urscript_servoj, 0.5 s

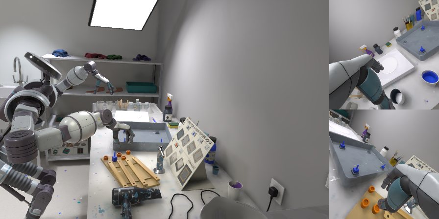R joints 110 86 -70 130 72 -50 27, 640 -328 914, 17 6 -98, 90 40 18, 36, tips 21 29 153, 30 85 155, 6 86 154. L joints 46 77 25 124 85 -92 21, 564 463 1046, 0 0 -100, -99 17 0, 119, tips 21 14 152, 30 -130 154, 6 -130 154. Torso joints 276. Base. Camera 422 -1787 1560, 29 92 -27, 96 -28 8
servoj([1.9263, 1.5094, -1.2131, 2.2762, 1.2614, -0.8748, 0.4647]) # right
rq_move(177) # right
set_thumb([0.021, 0.029, 0.153]) # right
set_index([0.030, 0.085, 0.155]) # right
set_middle([0.006, 0.086, 0.154]) # right
servoj([0.8099, 1.3502, 0.4447, 2.1714, 1.4782, -1.6081, 0.3632]) # left
rq_move(0) # left
set_thumb([0.021, 0.014, 0.152]) # left
set_index([0.030, -0.130, 0.154]) # left
set_middle([0.006, -0.130, 0.154]) # left
set_torso([0.276])
set_base([0.000, 0.000, 0.0000])

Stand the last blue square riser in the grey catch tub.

servoj([1.9091, 1.6974, -1.3311, 2.3804, 1.1975, -0.7138, 0.4753]) # right
rq_move(181) # right
set_thumb([0.021, 0.030, 0.153]) # right
set_index([0.030, 0.085, 0.154]) # right
set_middle([0.005, 0.086, 0.154]) # right
servoj([0.8121, 1.3570, 0.4388, 2.1694, 1.4799, -1.6037, 0.3639]) # left
set_base([0.000, 0.000, 0.0001])
